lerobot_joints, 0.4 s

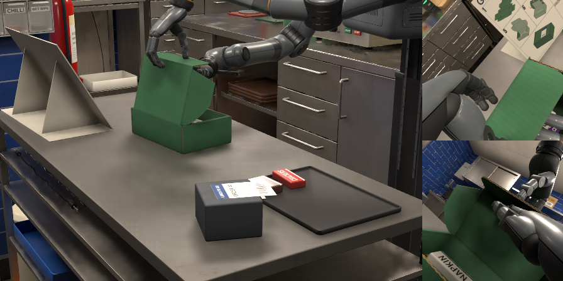R joints 16 32 -34 101 52 -12 -17, 635 -46 955, 53 48 -70, 51 48 71, 28, tips 58 103 74, 33 142 97, 6 153 101, -22 145 96. L joints 72 19 -53 68 48 -87 53, 687 -15 1068, -23 1 -97, -97 1 23, 57, tips 17 -8 124, 27 -81 125, 6 -81 124, -16 -81 121. Torso joints 728. Base. Camera 1140 1725 1404, -29 -91 -30, -95 31 -1
{"right_j1.pos": 15.7, "right_j2.pos": 32.1, "right_j3.pos": -34.1, "right_j4.pos": 100.6, "right_j5.pos": 51.7, "right_j6.pos": -12.1, "right_j7.pos": -16.9, "right_grip.pos": 29, "right_thumb_x.pos": 58.3, "right_thumb_y.pos": 103.3, "right_thumb_z.pos": 73.8, "right_index_x.pos": 33.3, "right_index_y.pos": 142.2, "right_index_z.pos": 96.7, "right_middle_x.pos": 5.6, "right_middle_y.pos": 152.7, "right_middle_z.pos": 101.1, "right_ring_x.pos": -21.9, "right_ring_y.pos": 144.7, "right_ring_z.pos": 96.4, "left_j1.pos": 72.2, "left_j2.pos": 19.3, "left_j3.pos": -52.8, "left_j4.pos": 67.5, "left_j5.pos": 48.3, "left_j6.pos": -86.6, "left_j7.pos": 53.1, "left_grip.pos": 59, "left_thumb_x.pos": 17.2, "left_thumb_y.pos": -8.0, "left_thumb_z.pos": 123.7, "left_index_x.pos": 26.7, "left_index_y.pos": -81.4, "left_index_z.pos": 124.9, "left_middle_x.pos": 5.6, "left_middle_y.pos": -81.1, "left_middle_z.pos": 124.1, "left_ring_x.pos": -15.6, "left_ring_y.pos": -81.0, "left_ring_z.pos": 120.8, "t1.pos": 727.6, "forward.pos": 0.0, "left.pos": 0.0, "turn_left.pos": 0.0}

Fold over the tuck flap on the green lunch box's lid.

{"right_j1.pos": 8.5, "right_j2.pos": 33.1, "right_j3.pos": -27.9, "right_j4.pos": 112.0, "right_j5.pos": 42.8, "right_j6.pos": -34.1, "right_j7.pos": -10.3, "right_grip.pos": 29, "right_thumb_x.pos": 58.1, "right_thumb_y.pos": 103.7, "right_thumb_z.pos": 74.0, "right_index_x.pos": 33.3, "right_index_y.pos": 142.3, "right_index_z.pos": 96.6, "right_middle_x.pos": 5.6, "right_middle_y.pos": 152.7, "right_middle_z.pos": 101.1, "right_ring_x.pos": -21.9, "right_ring_y.pos": 145.5, "right_ring_z.pos": 96.2, "left_j1.pos": 75.8, "left_j2.pos": 13.5, "left_j3.pos": -52.0, "left_j4.pos": 53.4, "left_j5.pos": 54.1, "left_j6.pos": -89.0, "left_j7.pos": 51.5, "left_grip.pos": 56, "left_thumb_x.pos": 16.4, "left_thumb_y.pos": -10.2, "left_thumb_z.pos": 123.7, "left_index_x.pos": 26.7, "left_index_y.pos": -78.8, "left_index_z.pos": 124.8, "left_middle_x.pos": 5.6, "left_middle_y.pos": -79.2, "left_middle_z.pos": 124.2, "left_ring_x.pos": -15.7, "left_ring_y.pos": -78.9, "left_ring_z.pos": 120.8, "t1.pos": 727.8, "forward.pos": 0.0, "left.pos": 0.0, "turn_left.pos": 0.0}
